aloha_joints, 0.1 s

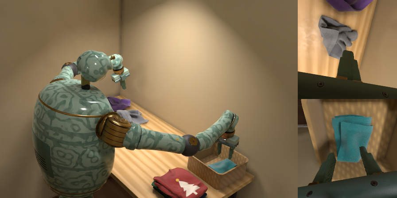R joints 76 32 -47 49 92 -114 35, 643 -375 137, 10 0 -99, -18 98 -1, 50. L joints 93 60 -78 80 108 -94 -48, 598 430 228, 34 0 -94, 94 -10 33, 0. Torso joints 319. Base. Camera -548 -1109 1041, 60 68 -42, 76 -64 6
[1.624, 1.051, -1.363, 1.403, 1.882, -1.647, -0.830, 0.00, 1.327, 0.550, -0.815, 0.849, 1.612, -1.997, 0.604, 0.46, 0.319, 0.000, 0.000, 0.000]

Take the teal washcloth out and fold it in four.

[1.625, 1.051, -1.363, 1.404, 1.882, -1.647, -0.829, 0.00, 1.317, 0.528, -0.814, 0.786, 1.543, -1.890, 0.571, 0.36, 0.319, 0.000, 0.000, 0.000]
